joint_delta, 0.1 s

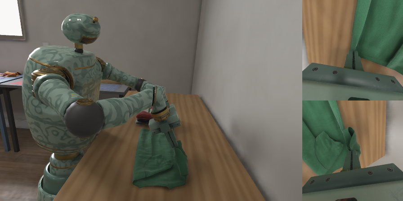R joints 96 51 -88 115 90 -93 6, 553 -219 119, 44 0 -90, 90 -2 44, 3. L joints 75 26 -74 101 81 -108 14, 559 88 43, 39 -1 -92, -92 0 -39, 4. Torso joints 253. Base. Camera 488 -887 501, -5 95 -30, 100 6 5

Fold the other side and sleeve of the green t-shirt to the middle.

R475531490575429508552497 L492508491532466497523496 B500500500
